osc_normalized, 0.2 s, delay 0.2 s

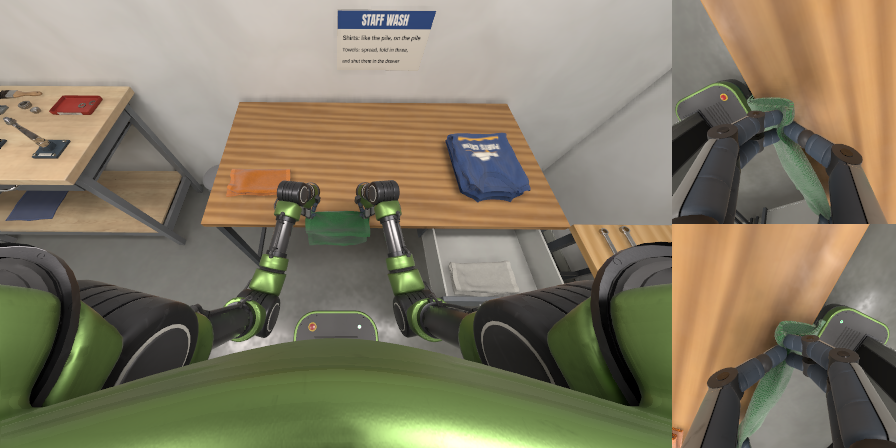R 551 -110 879, 1 0 -100, -88 -48 -1, 0, tips 0 -6 142, 12 8 144, -12 8 145. L 552 94 879, 2 0 -100, 87 -49 2, 1, tips 0 8 143, 12 -9 145, -12 -10 145. Base. Head 0 63. Camera 97 0 1663, 45 0 -89, 0 -100 0

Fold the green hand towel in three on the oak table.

[0.153, 0.000, -0.010, 0.001, 0.004, -0.013, 1.00, 0.000, 0.000, 0.000, 0.000, 0.000, 0.000, 0.000, 0.000, 0.000, 0.155, 0.000, -0.008, 0.000, 0.005, 0.026, 1.00, 0.000, 0.000, 0.000, 0.000, 0.000, 0.000, 0.000, 0.000, 0.000, 0.000, 0.000, 0.000, 0.000, 0.000]
